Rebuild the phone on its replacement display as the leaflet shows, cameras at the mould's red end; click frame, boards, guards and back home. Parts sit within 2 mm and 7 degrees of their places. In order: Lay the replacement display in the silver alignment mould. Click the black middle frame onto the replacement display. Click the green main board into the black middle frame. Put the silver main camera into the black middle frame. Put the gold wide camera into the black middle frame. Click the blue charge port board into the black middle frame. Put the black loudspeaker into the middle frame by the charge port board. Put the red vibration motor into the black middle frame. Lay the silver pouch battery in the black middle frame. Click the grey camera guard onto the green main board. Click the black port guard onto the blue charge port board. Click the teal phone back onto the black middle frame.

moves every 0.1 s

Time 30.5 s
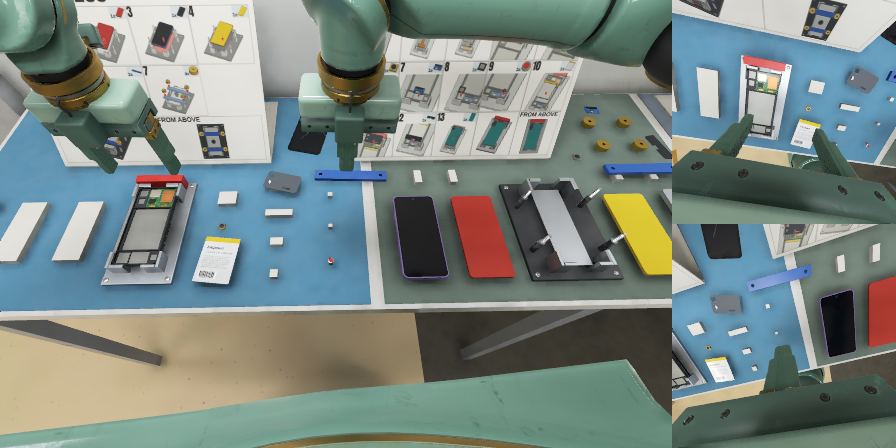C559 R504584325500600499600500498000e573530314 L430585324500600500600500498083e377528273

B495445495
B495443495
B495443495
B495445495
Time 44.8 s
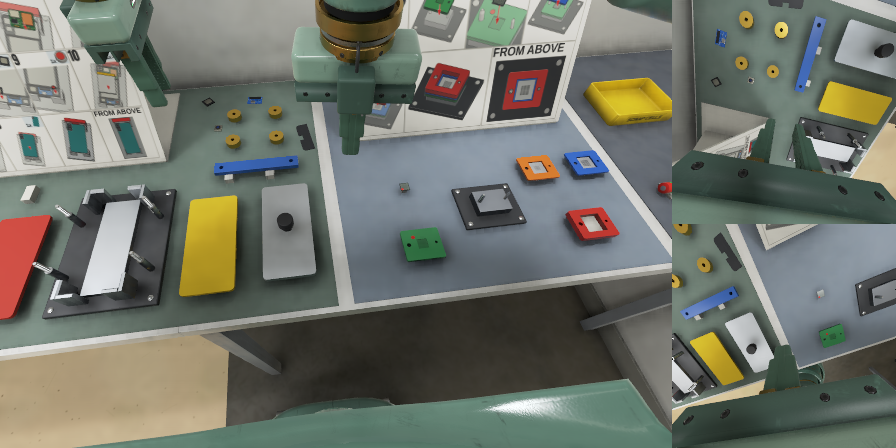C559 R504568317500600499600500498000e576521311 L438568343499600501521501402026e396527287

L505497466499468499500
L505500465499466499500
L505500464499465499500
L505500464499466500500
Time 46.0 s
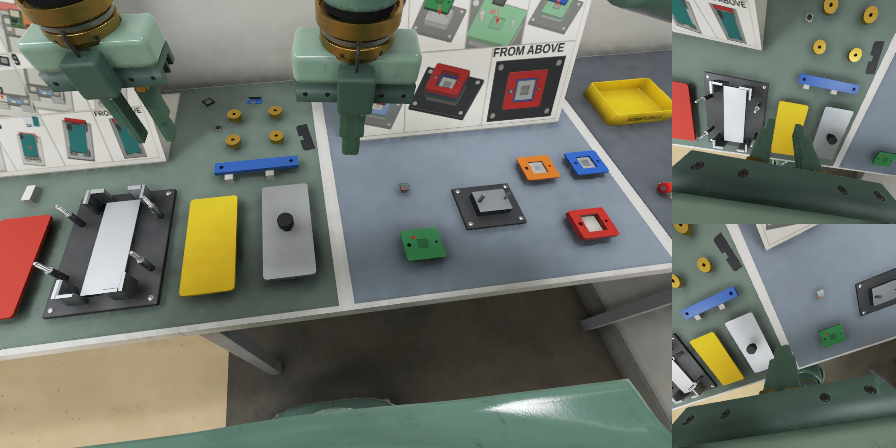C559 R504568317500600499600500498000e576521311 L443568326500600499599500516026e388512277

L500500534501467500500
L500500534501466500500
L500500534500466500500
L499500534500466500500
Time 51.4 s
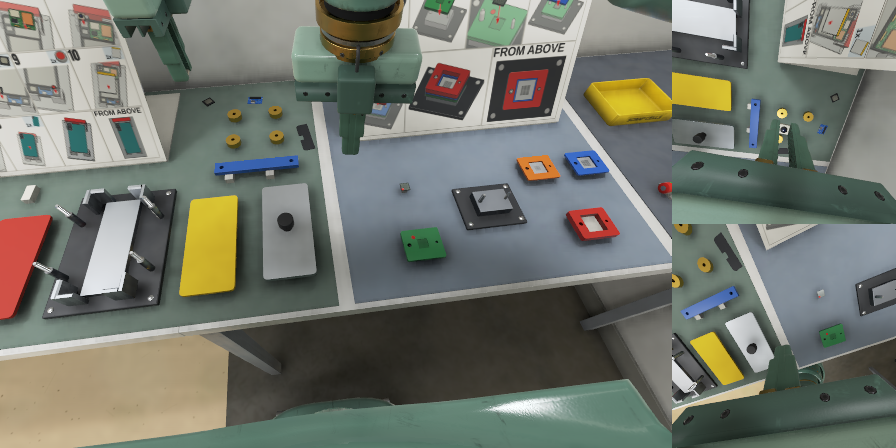C559 R504568317500600499600500498000e577521311 L444567352499600502493498600013e410508291

L508499444498497499500
L508500444498497499500
L508500445499497500500e483474475
L507501446499497500500e496460473
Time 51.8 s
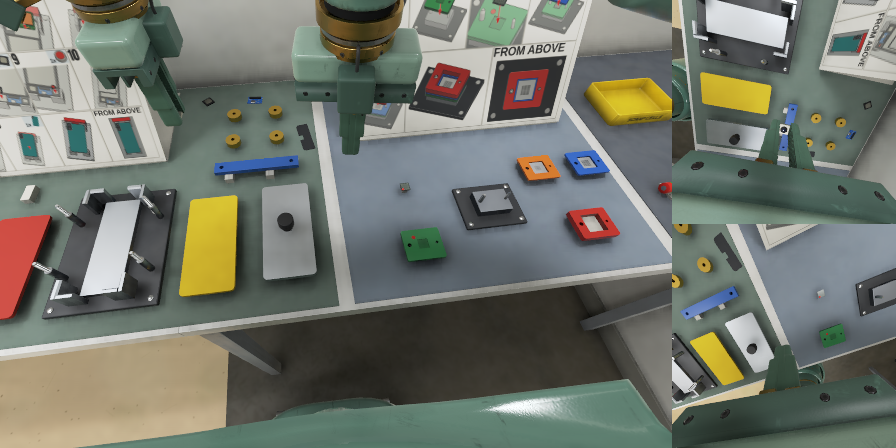C559 R504568317500600499600500498000e577521311 L447567329499600502489498599013e398499280

L506500453498497500500e503460475
L504500463499497500500e505470480
L502501479e504483488
L501501492
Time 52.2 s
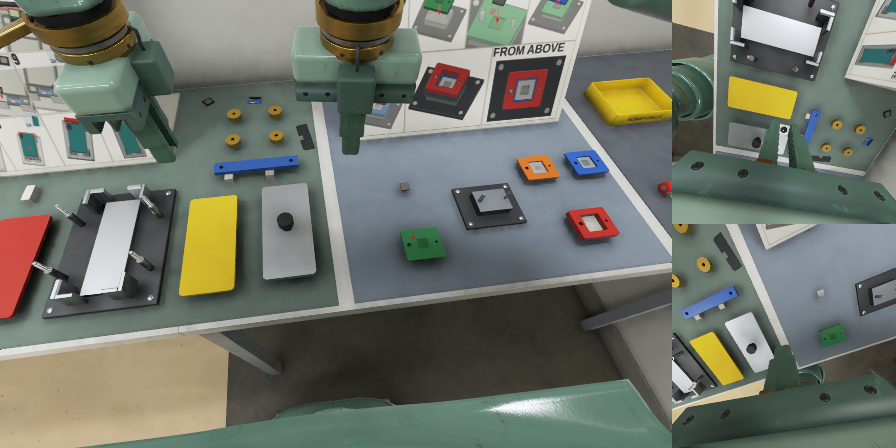C559 R504568317500600499600500498000e576521311 L449567317499600501486499599013e399485271

hold
hold
hold
B500502506
B501505517
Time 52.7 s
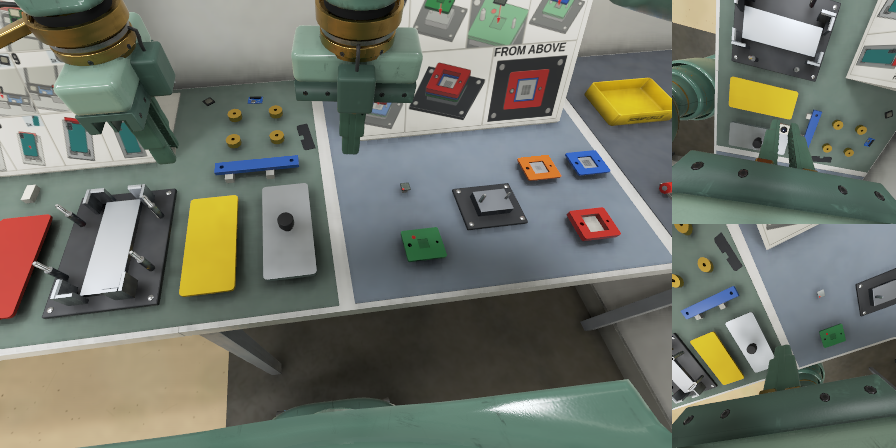C559 R504568317500600499600500498000e576521311 L449567316499600501486499599013e399485271

B502509530
B502513542
B502516553
B502518562
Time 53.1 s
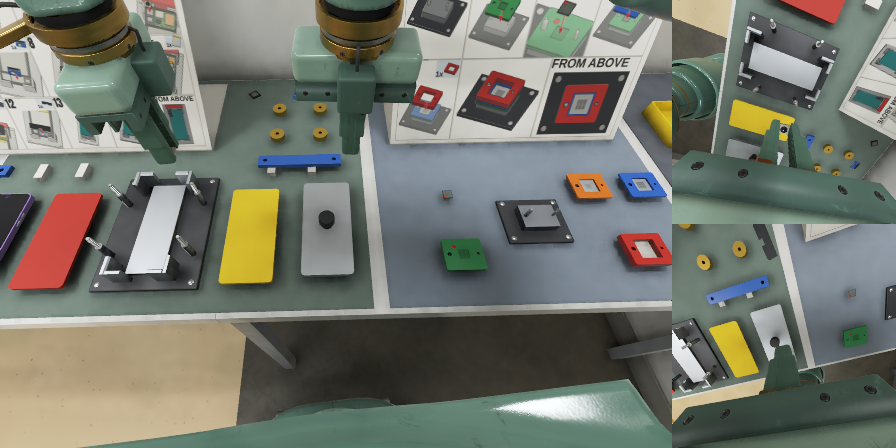C559 R504568317500600499600500498000e576521311 L449568316499600501486499599013e400485271

B502521569
B503523574
B503523577
B502523577
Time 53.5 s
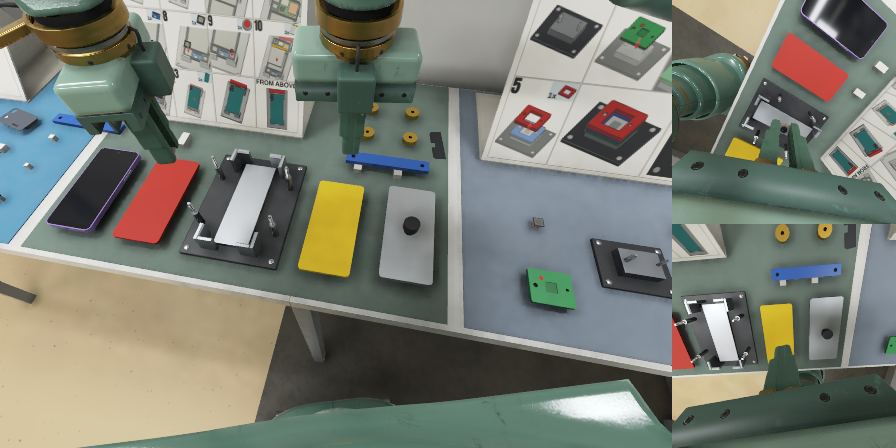C559 R504568317500600499600500498000e577521311 L449568316499600501486499599013e400485271

B502523574
L500498498500500500500 B503521570
L500499499 B503519563
B502516553
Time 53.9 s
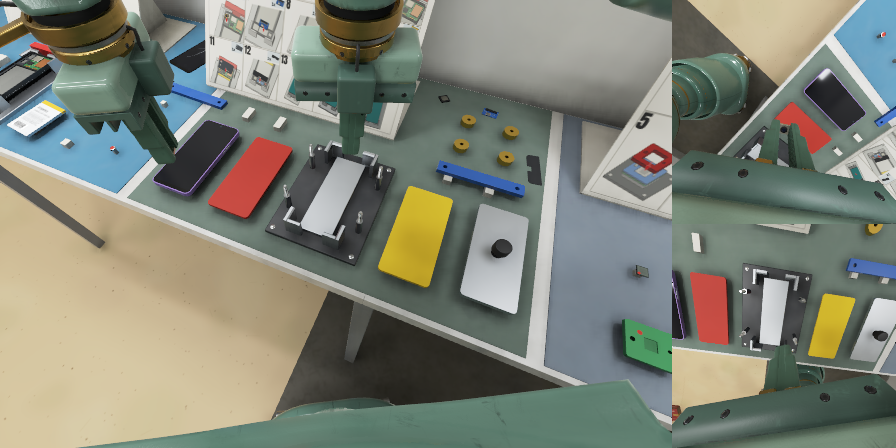C559 R504568317500600499600500498000e577521311 L449567316500600501486499599013e400485271

B502513542
L501499499 B501509530
B501505517
hold
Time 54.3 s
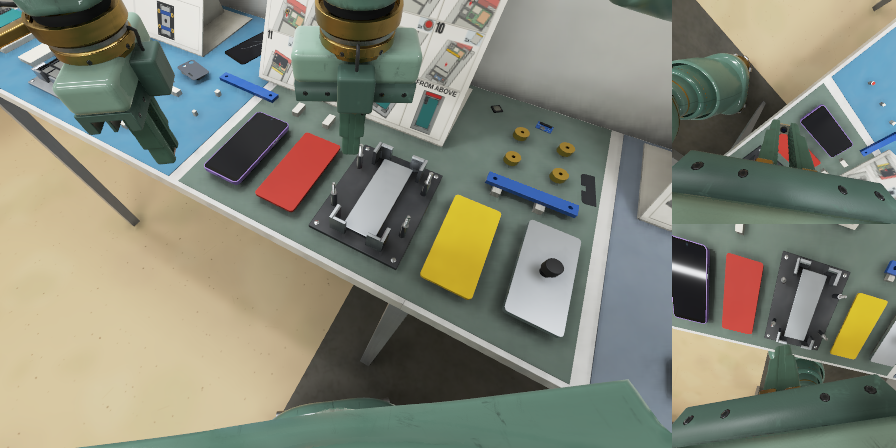C559 R504568317500600499600500498000e577521311 L449568316500600501486499599013e400485271

hold
hold
hold
hold
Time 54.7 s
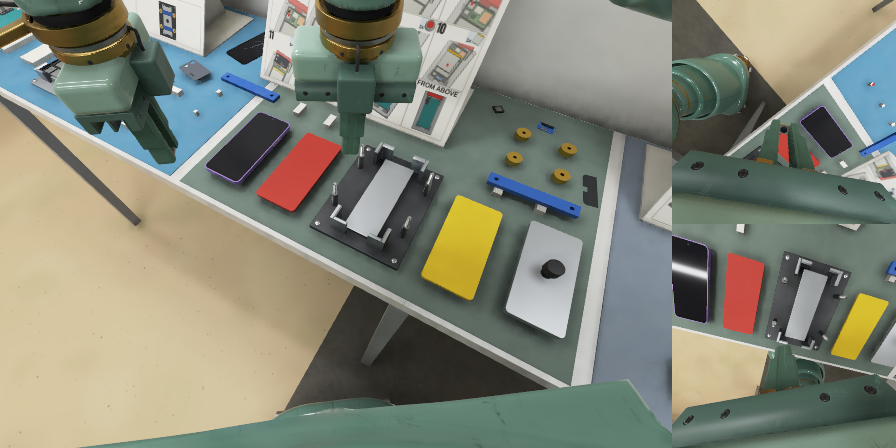C559 R504568317500600499600500498000e577521311 L449567316499600501486499599013e400485271

hold
R517500496500502500540
R534499492500504500540
R546499489500505500540
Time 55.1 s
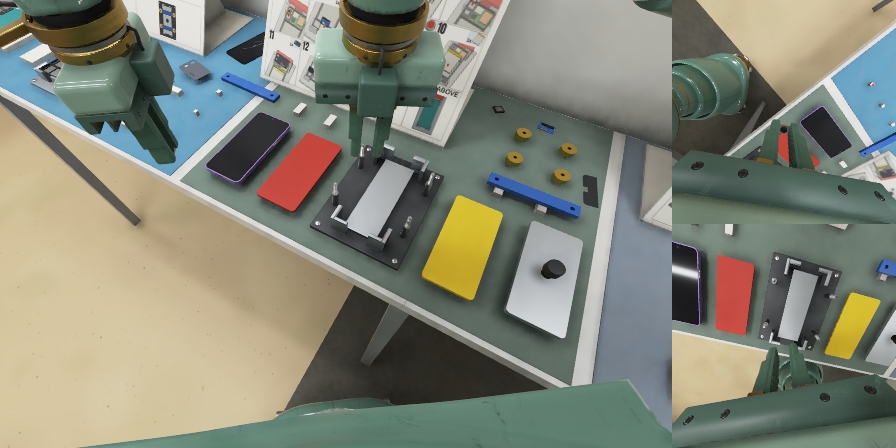C559 R511568316500600499600500496030e584521310 L449567316500600501486499599013e400485271

R551499489500506500511
R554499490500507500500
R554499492499507499500
R555500496499507499500
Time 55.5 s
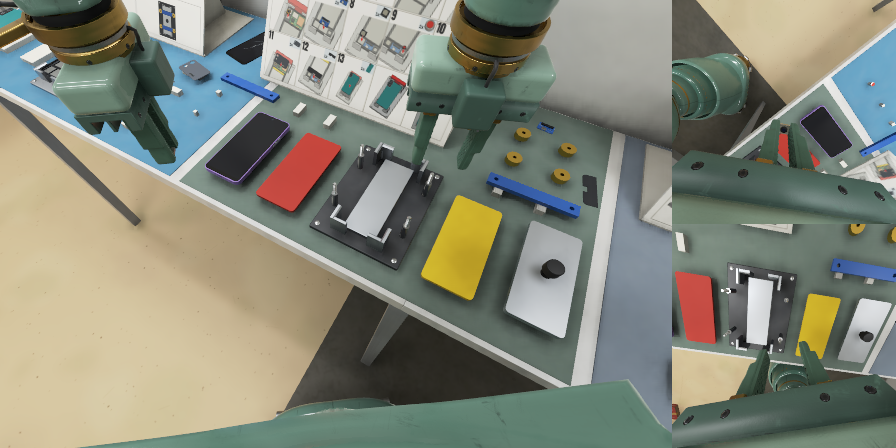C559 R533568312499600499599501486041e605522300 L449567316500600501486499599013e399485271

R555500499500508499500
R555499504500508499500
R554499509500508499500
R553499515500508499500
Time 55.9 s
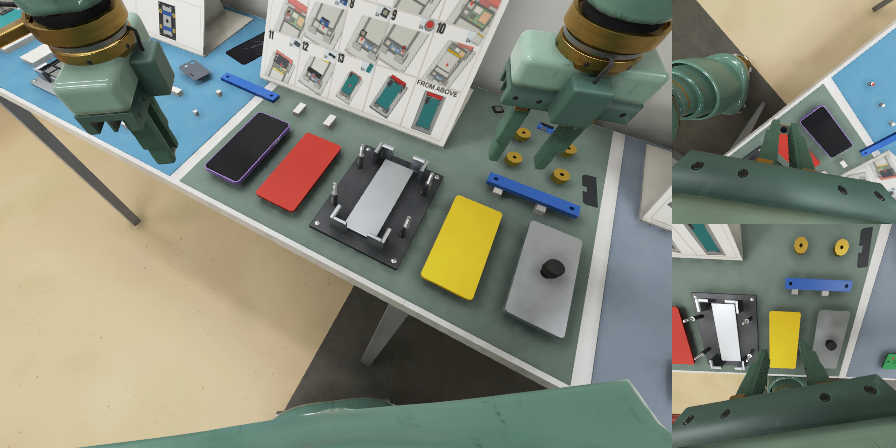C559 R556568314499600499597500475041e622523284 L449567316500600501486499599013e399485271

R551499521500507499500
R548500528500507499500
R543500534500507499500
R538499539500507499500
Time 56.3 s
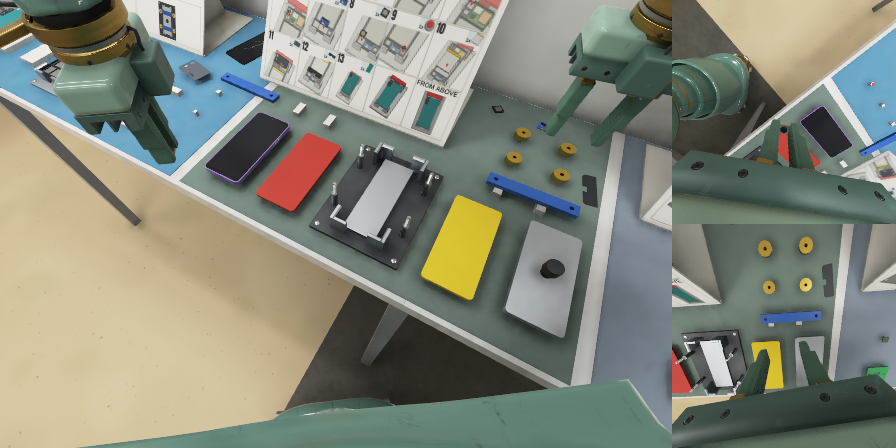C559 R576568325499600499594500465041e628524275 L449567316499600501486499599013e399485271

R533499544500507499500
R530499547501507499500
R528499548501506499500
R527500548501506499500
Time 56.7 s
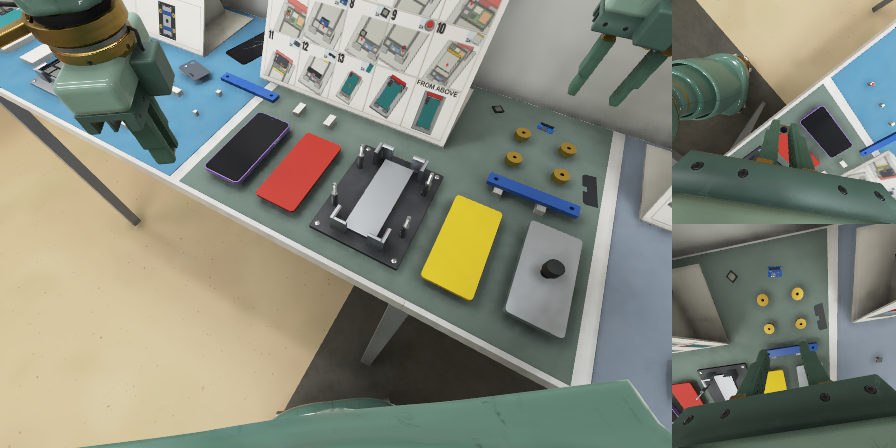C559 R589568345499600498590500456041e623522282 L449567316499600501486499599013e400485271

R526501548501506499500
R524506545501506499500
R521512539501506499500
R515521527502504499500
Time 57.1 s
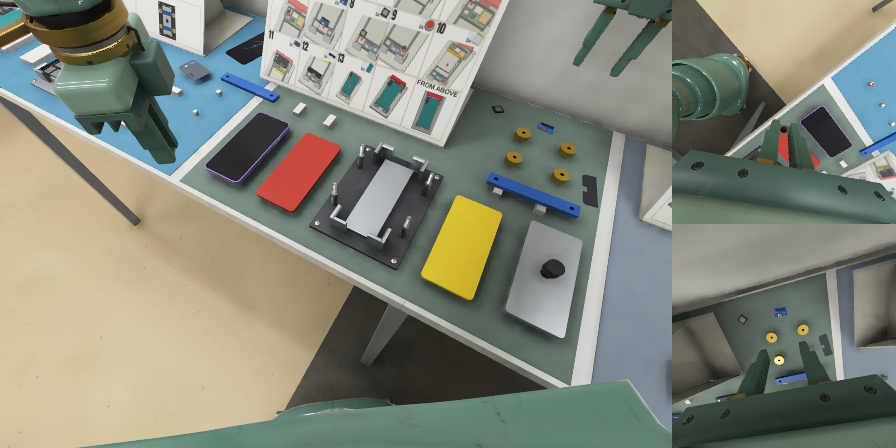C559 R599570363499600498586500448041e613522293 L449567316499600501486499599013e400485271

R509528515
R504532507
R501532503501500499500
R500531500
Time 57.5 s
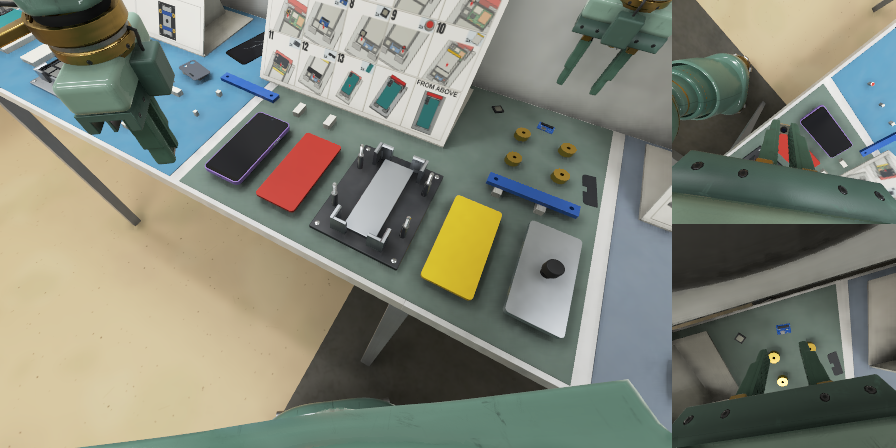C559 R601584368500600499585500447041e610528296 L449567316499600501486499599013e399485271

R500527499
R500516499
R500505500
hold
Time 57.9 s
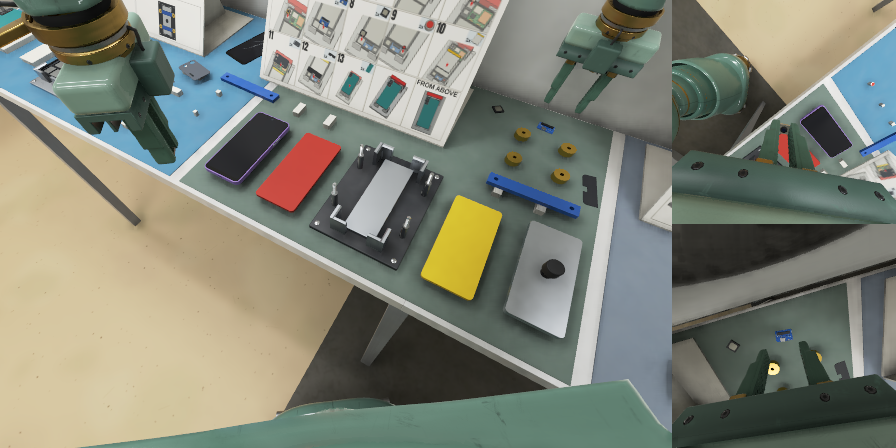C559 R601591368500600499585500447041e611532296 L449567316499600501486499599013e400485271

hold
R500504499506501495500
R499509499511502490500
R498511498514503488500
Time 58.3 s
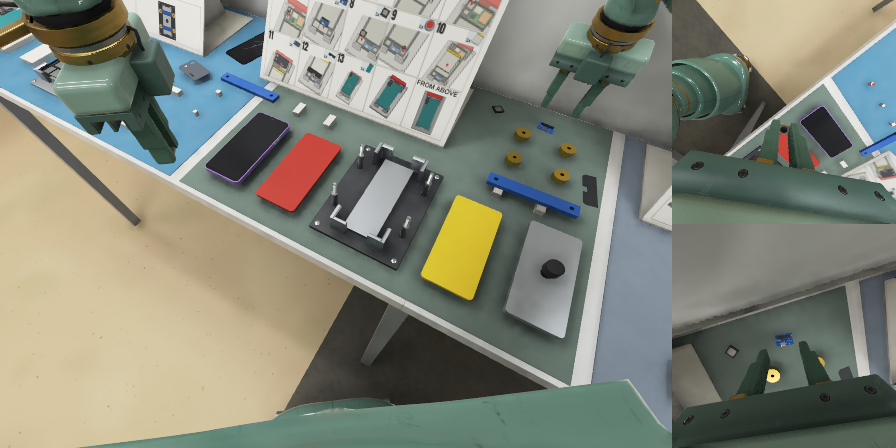C559 R601594367510599509584497445041e614533293 L449567316499600500486499599013e399485271

R498511499514503488500
R498510499514502488500
R498510498514502488500
R498509498514502488500
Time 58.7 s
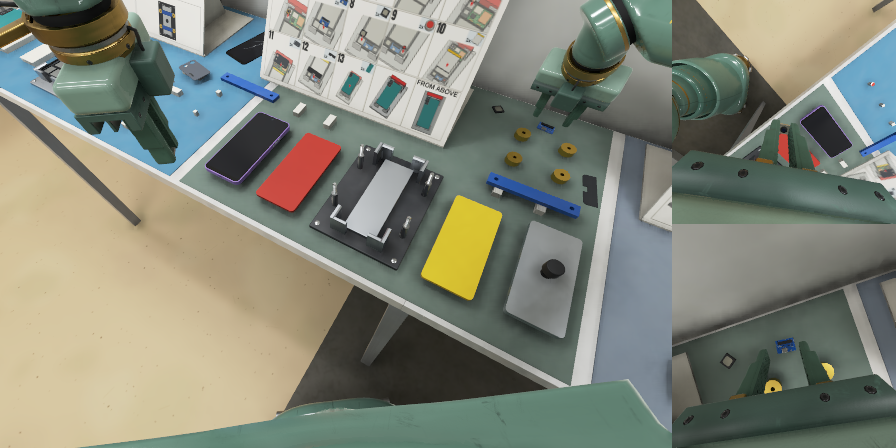C559 R600599367528591529581494441041e618536288 L449567316499600500486499599013e400485271

R499510499513502488500
R501512501510502491500
R503512503506501495500
R503508502
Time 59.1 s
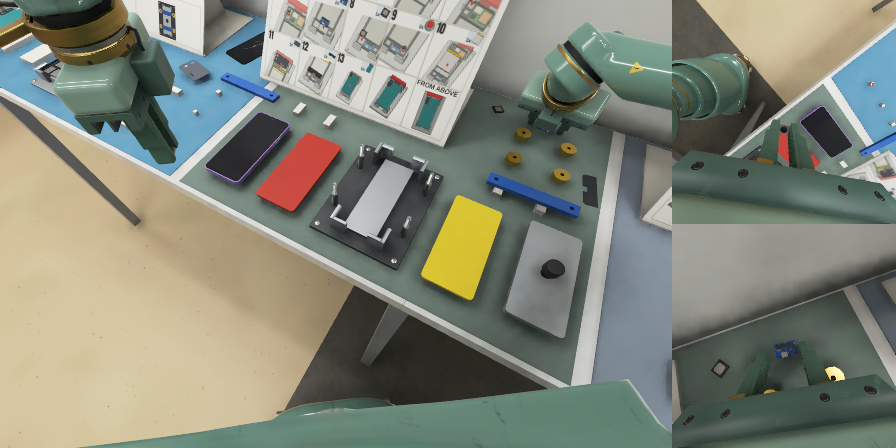C559 R601604368539583539579493439041e619539287 L449567316499600501486499599013e400485271

hold
hold
hold
R501501500500500500497
hold
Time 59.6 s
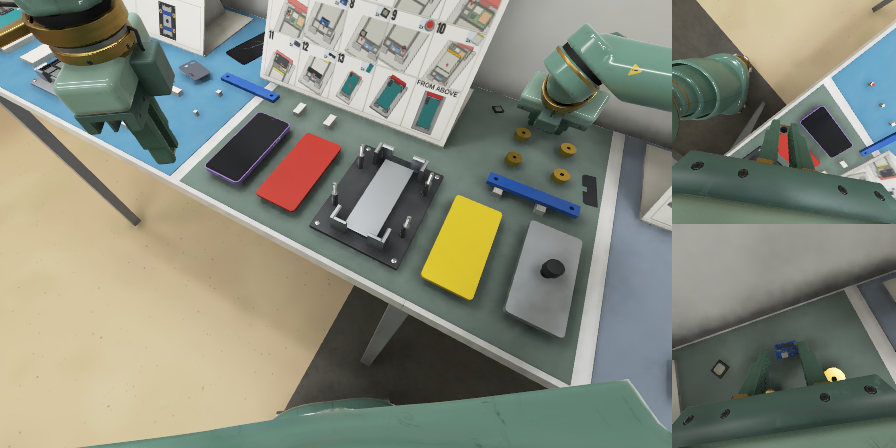C559 R601604368538583540579493439038e619539288 L449567317499600501486499599013e400485271

R501500500500500500497
hold
R500500500500500500497
hold
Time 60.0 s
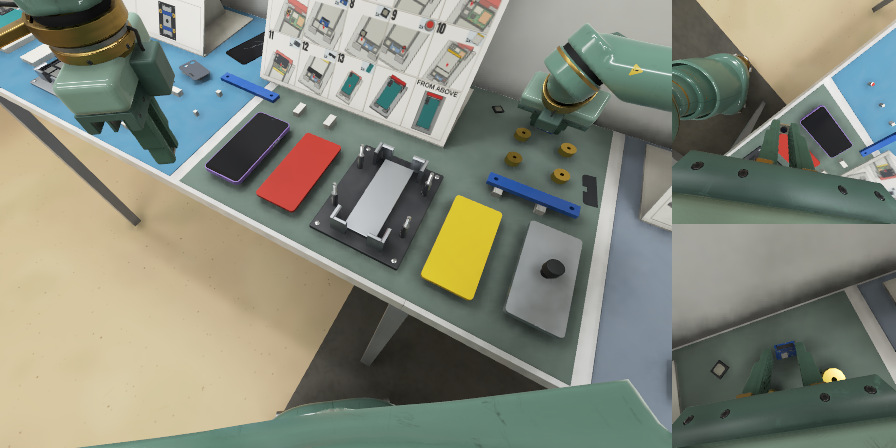C559 R601604368538583540579493439032e619539287 L449567316499600501486499599013e400485271

R500500499500500500497
hold
R500500499500500500497
hold
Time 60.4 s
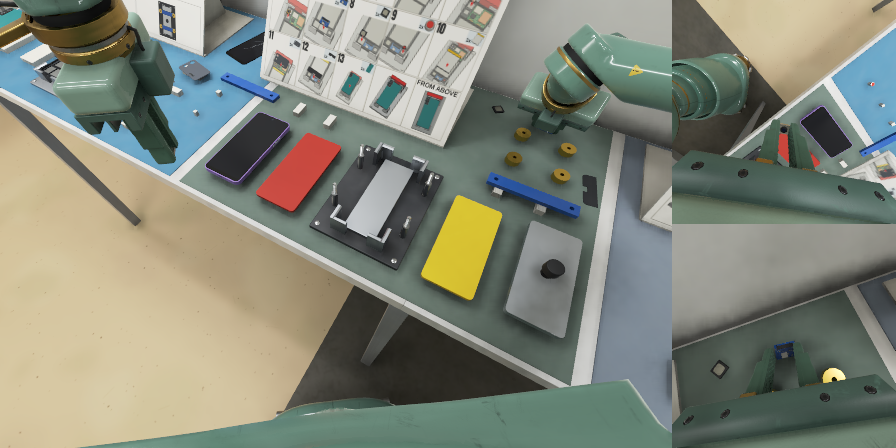C559 R601604368538583540579493439026e619539287 L449567316499600501486499599013e400485271

R500500500
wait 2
R500500500499500500516
hold
R500500500500500500500
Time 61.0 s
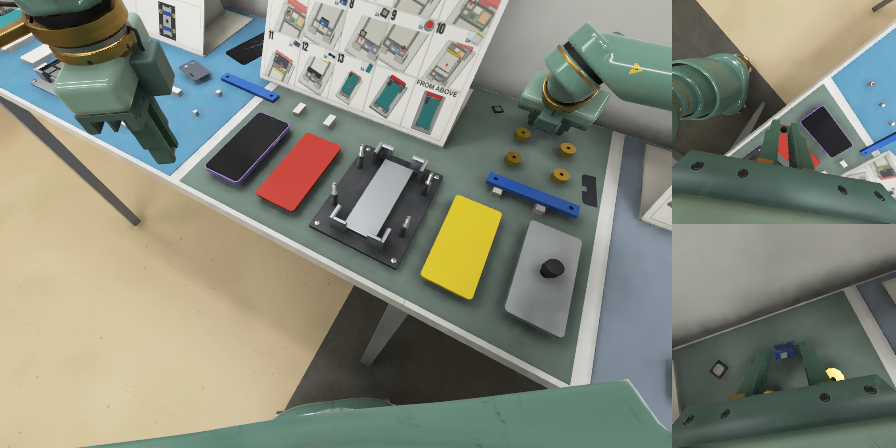C559 R601604368538584539579493439042e619539288 L449567317499600501486499599013e400485271

hold
R498498499
R496492496
R494487494
R494486493
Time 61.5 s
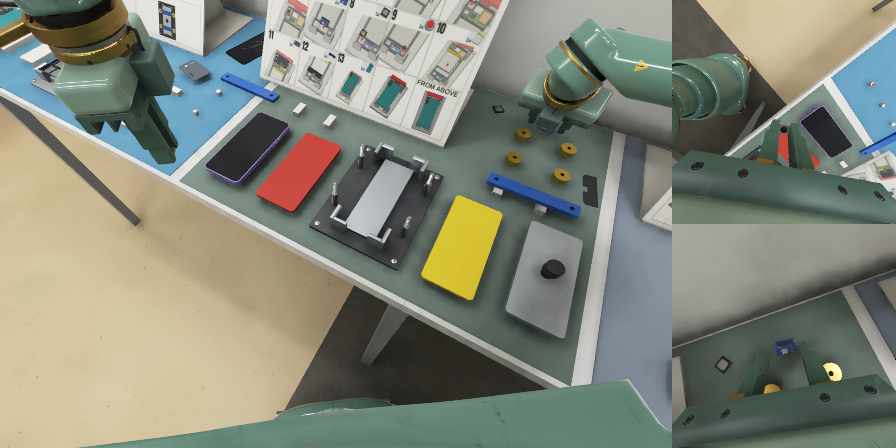C559 R599601366538584539579493439042e619537287 L449567316499600500486499599013e400485271

R496490495
hold
hold
hold
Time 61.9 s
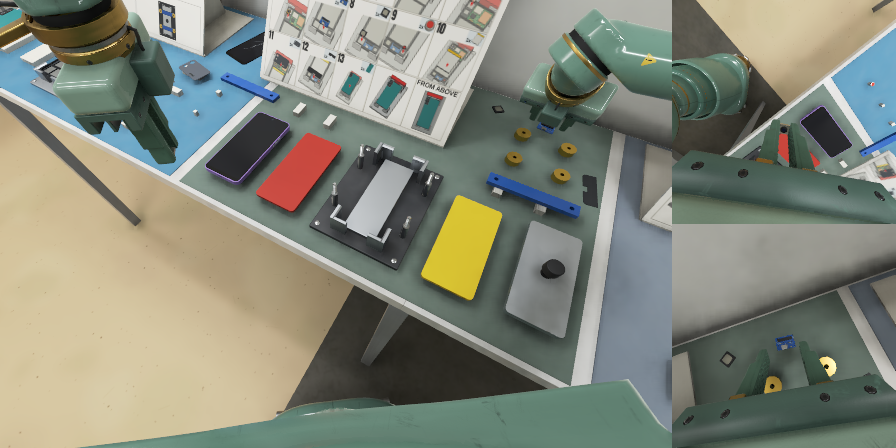C559 R598599365538584539579493439042e620536286 L449567316499600501486499599013e400485271

R503503502489500509500
R506507504479500519500
R507508505475500524500
R505508504476500523500
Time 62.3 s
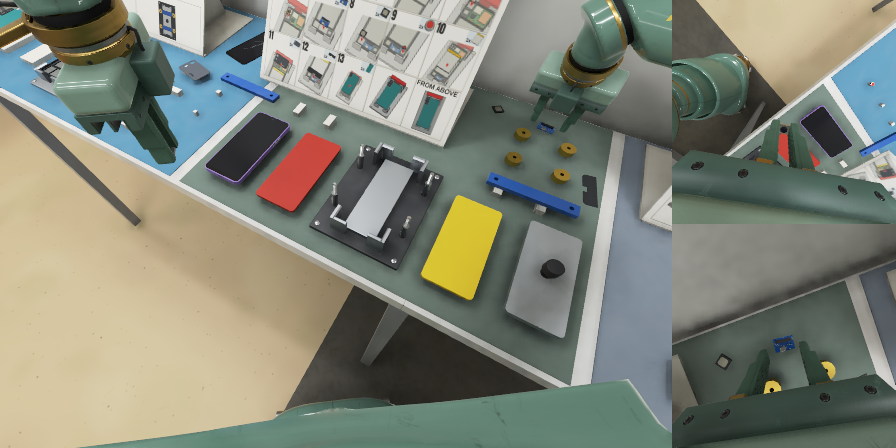C559 R600601367518597516580495440042e616536290 L449567316499600501486499599013e399485271

R502509503483499518500
R501511501491499511500
R502508500496500504500
R501503500499500501497
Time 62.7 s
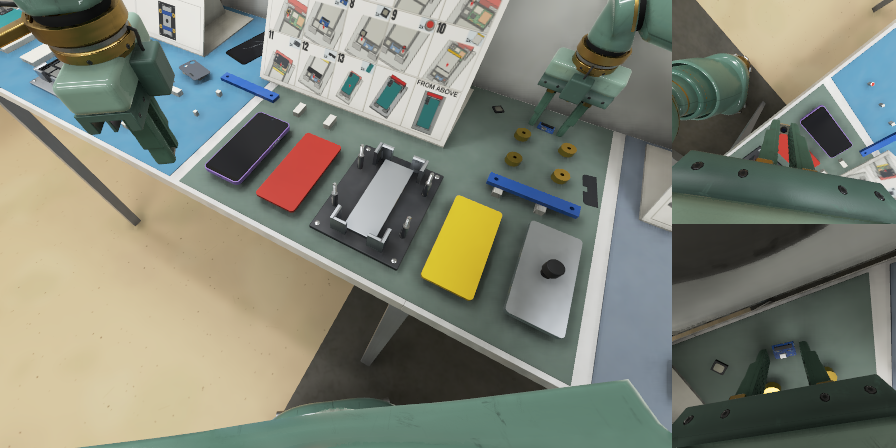C559 R601605368500600499581500441042e609538297 L449567316499600501486499599013e399485271

hold
R501500499500500499497
hold
R500500499500500500497
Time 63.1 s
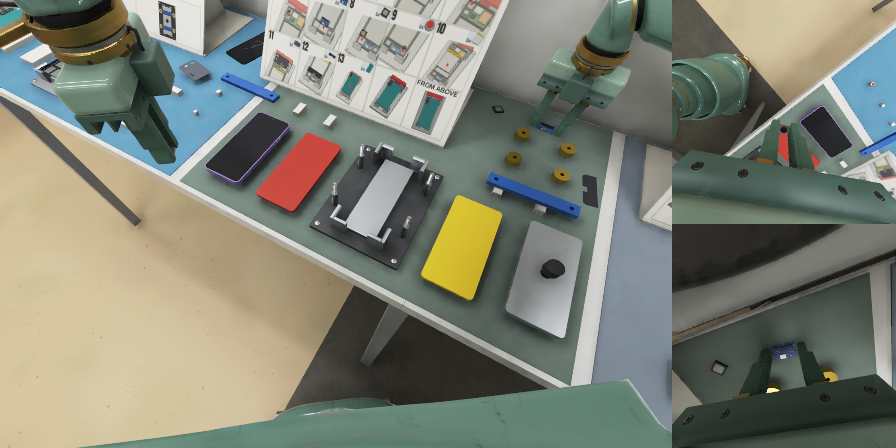C559 R601605368500600499581499442036e609538297 L449567316499600501486499599013e400485271

hold
R500500500500500500497
hold
R501500500500500500497
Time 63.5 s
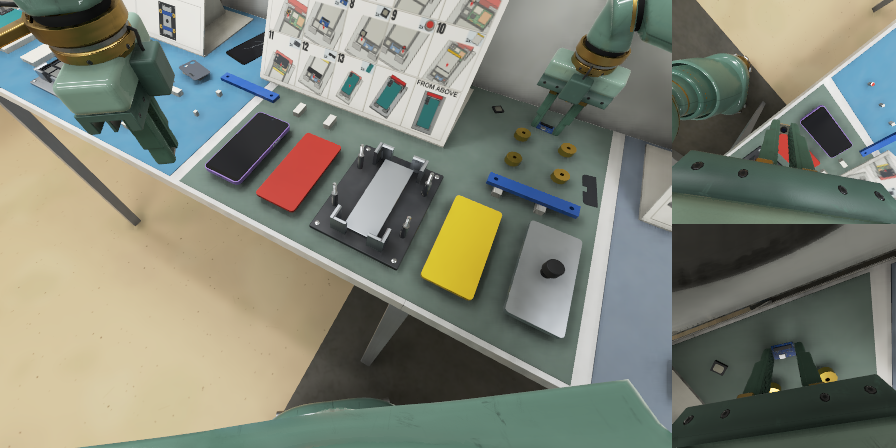C559 R601605368500600499581500442030e609538297 L449567316499600501486499599013e400485271

hold
hold
hold
R500487499500501499496
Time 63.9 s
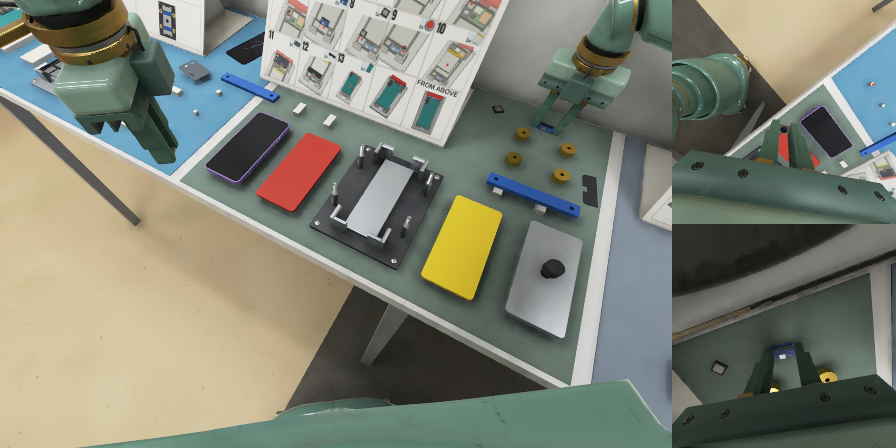C559 R601605368500600499581500442029e609538297 L449567316499600501486499599013e400485271

R500474500
R500462500500500500500
R499457499
R499454498
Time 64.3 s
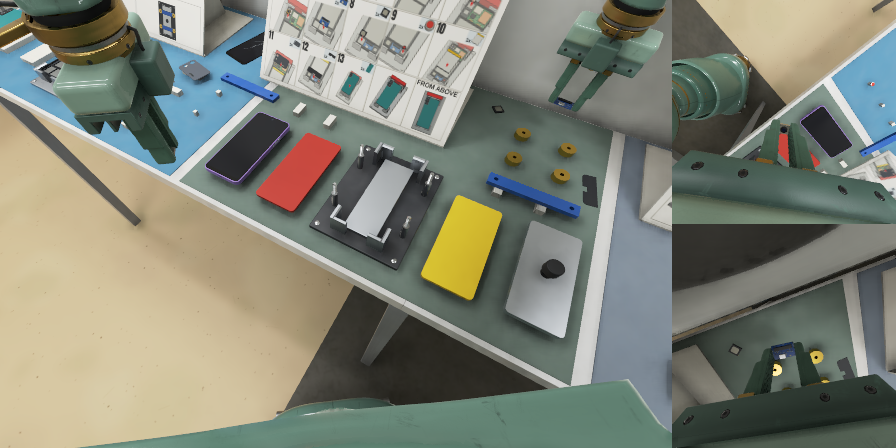C559 R601589368500600499581499441029e610531296 L449567316499600500486499599013e400485271

R498454496
R494457489500499500500
R490462481500497500500
R483471469499492500500
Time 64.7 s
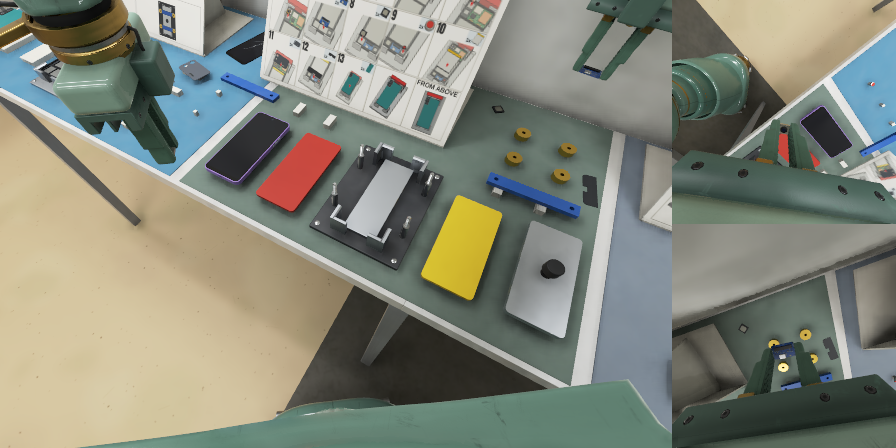C559 R598571362501600500583500444029e614523292 L449567316499600500486499599013e400485271

R478481459499488501500
R474491453499486501500
R473497451499487501500
R473500450499487501500
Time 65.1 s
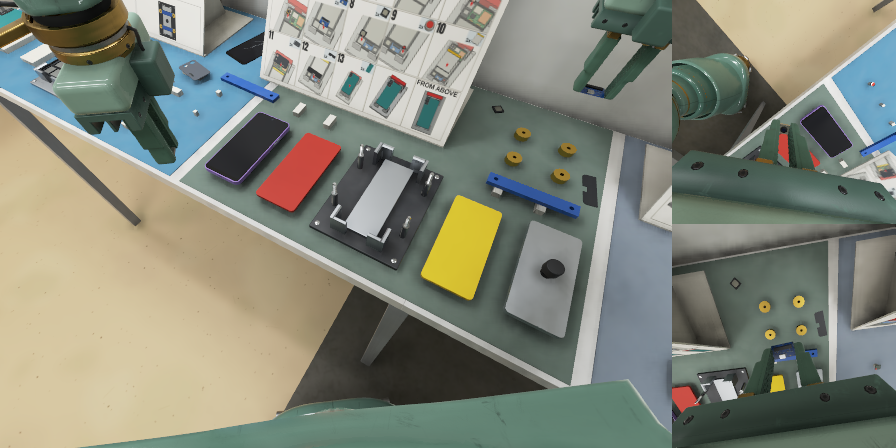C559 R588568342501600500592499461029e623521281 L449567316499600500486500599013e399485271

R473500450499487501500
R473500450498487501500
R473500451498487501500
R472500451499487501500
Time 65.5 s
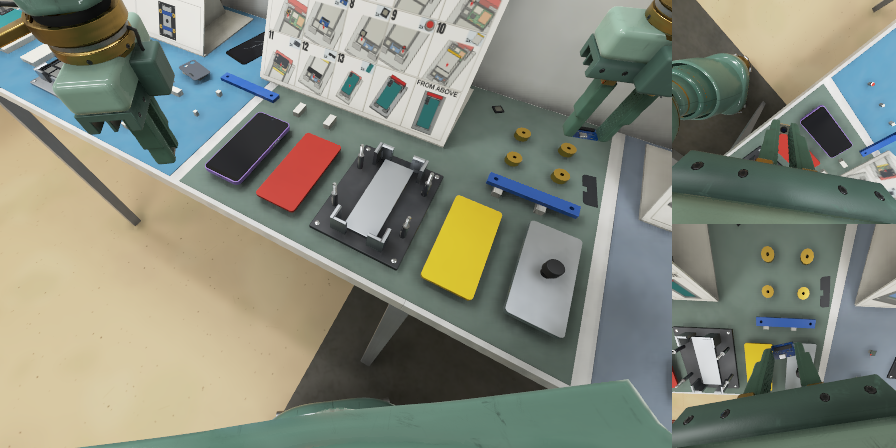C559 R577568322500600500598500479029e629523273 L449567316499600500486499599013e400485271

R474500452499488501500
R478500460499490500500
R484500470499493500500
R491500484499496501500
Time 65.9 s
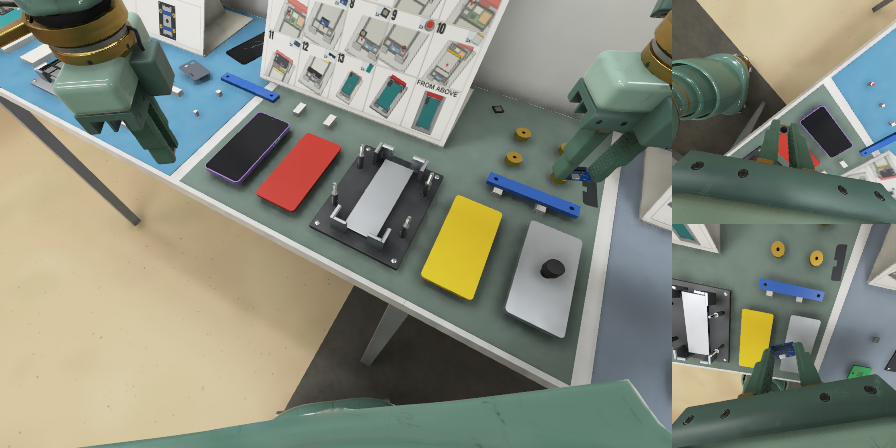C559 R569567307501600500600499492029e630523270 L449567316499600501486499599013e400485271

hold
hold
R500500499
hold
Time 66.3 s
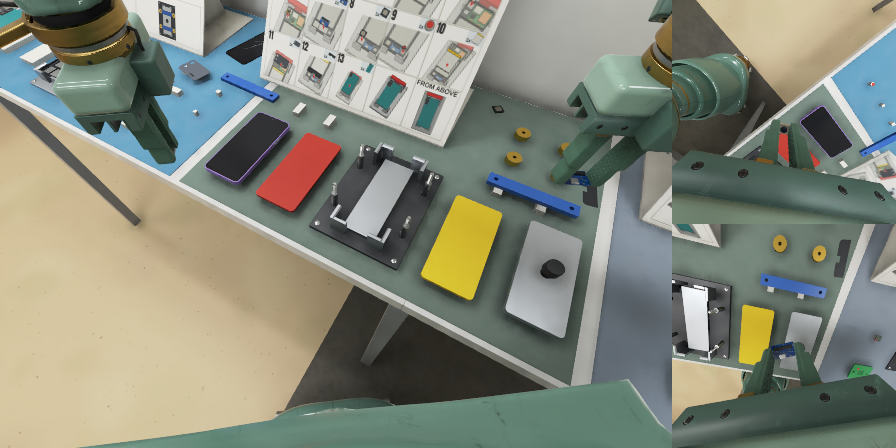C559 R568568306500600499600500493029e631523270 L449567316499600501486499599013e400485271

B503504499
B507511496
R498500501 B512519493
B516526490
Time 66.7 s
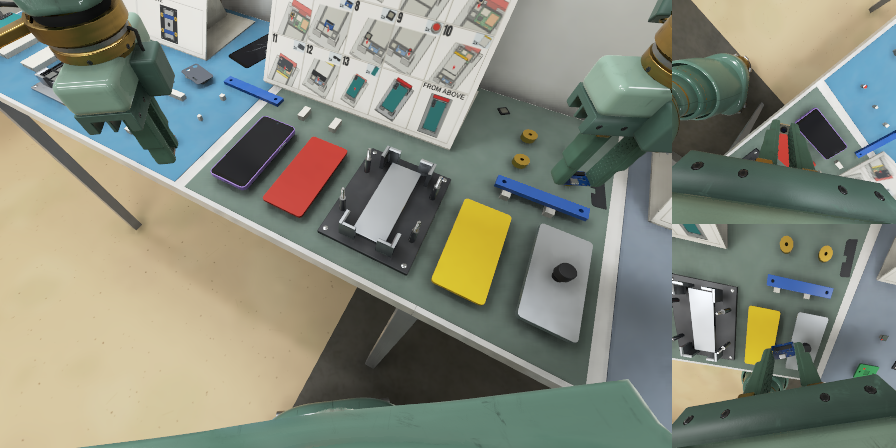C559 R568568306500600499600500493029e632524270 L449567316499600501486499599013e401485270

B519531488
B522534486
B524537485
B525538485
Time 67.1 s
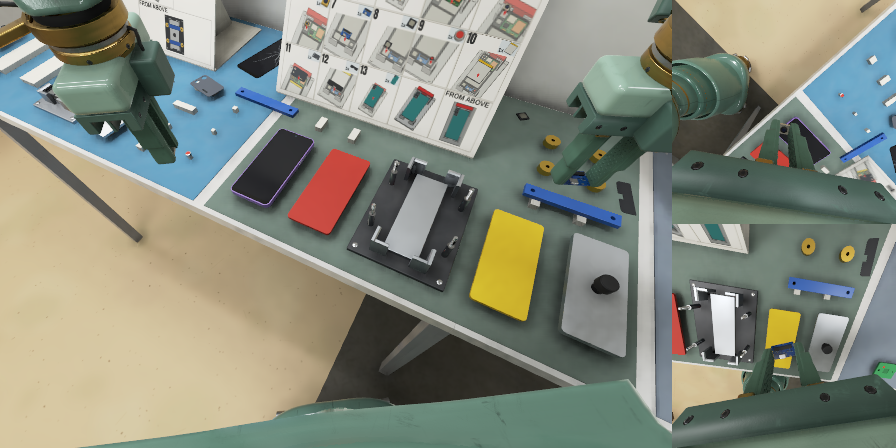C559 R568568306500600499600500493029e632523270 L449567316499600501486499599013e401485269

B524537486
B521533487
B518528488
B514522491
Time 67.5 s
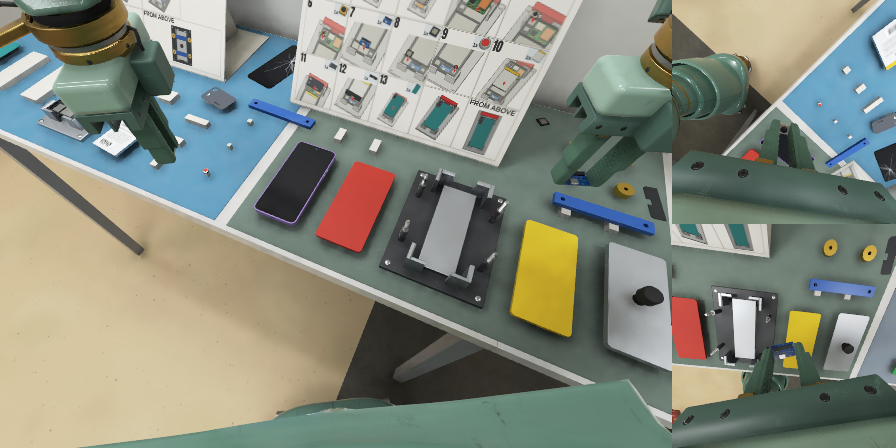C559 R568568306500600499600500493029e632523270 L449567316500600500486499599013e401485270

B510516494
B505508497
B503506498
B506513495
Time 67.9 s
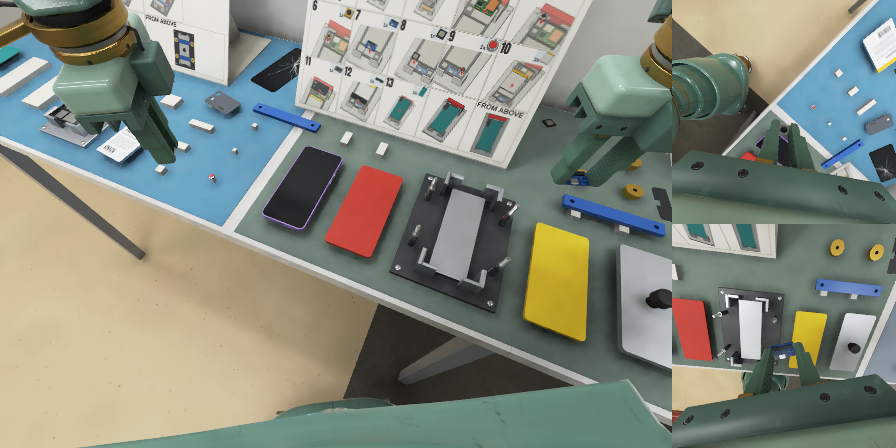C559 R568568306500600499600500493029e630524270 L449567317499600501486499599013e399485271

B512524491
B516533488
B520540485
B522545483
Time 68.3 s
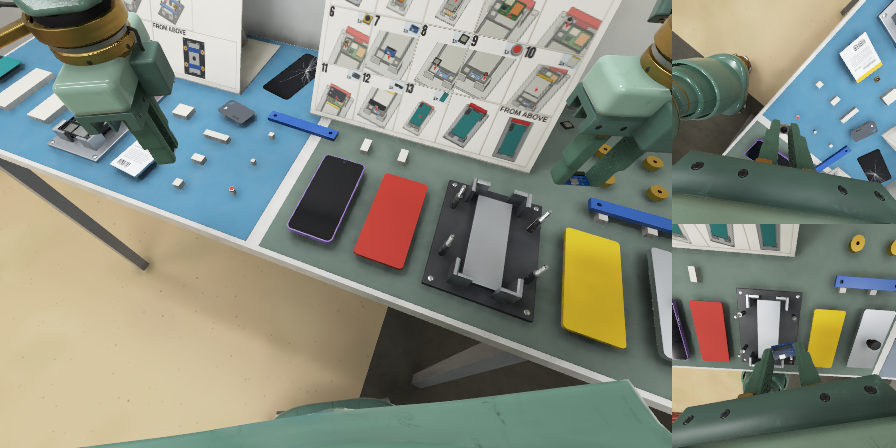C559 R568568306500600499600500493029e632524270 L449567317499600501486499599013e402485269

B523546483
B522544484
B520540485
B516533487
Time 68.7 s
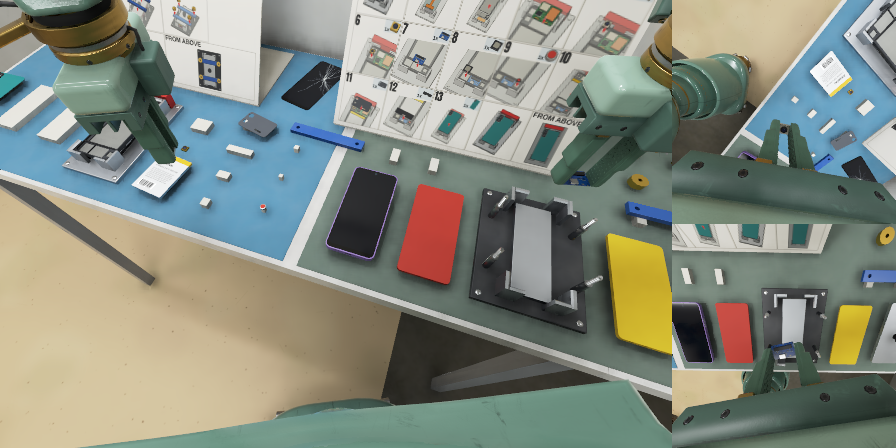C559 R568568306500600499600500493029e632523270 L449568316500600500486500599013e401485270

B511523492
B506512496
B503508497
B505516494
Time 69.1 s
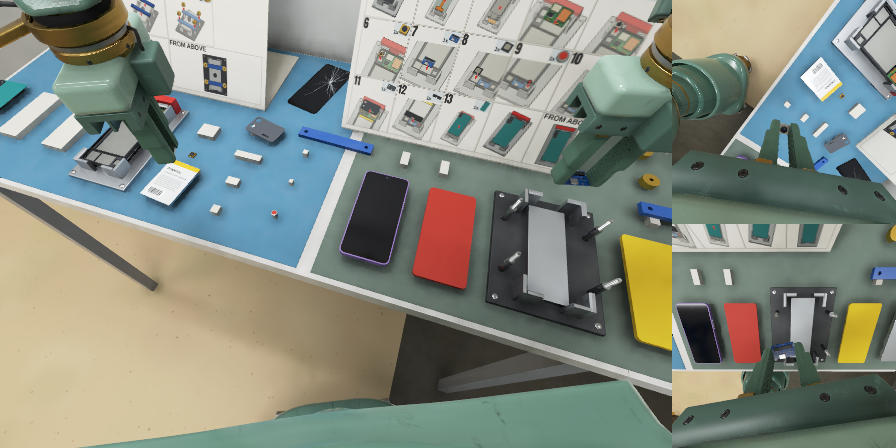C559 R568568306500600499600500493029e630523270 L449567316499600501486499599013e399485271

B511529490
B516541486
B518550482
B520554480
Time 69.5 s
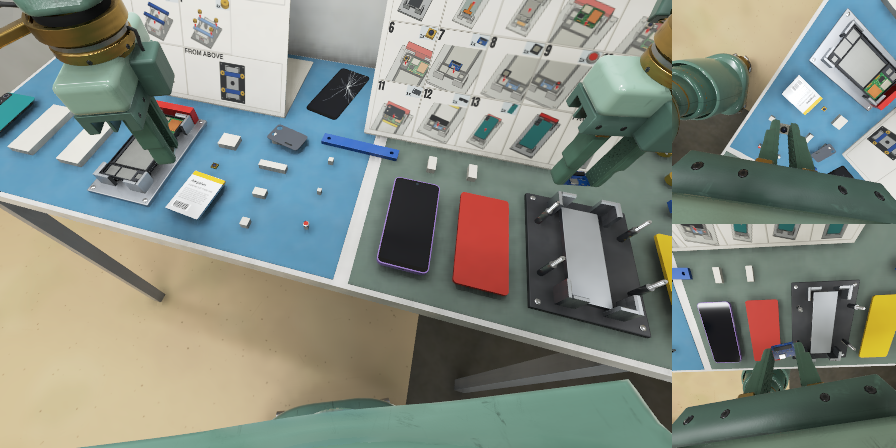C559 R568568306500600499600500493029e633523270 L449567316499600500486500599013e402485269

B520553480
B518549483
B515541486
B510528490
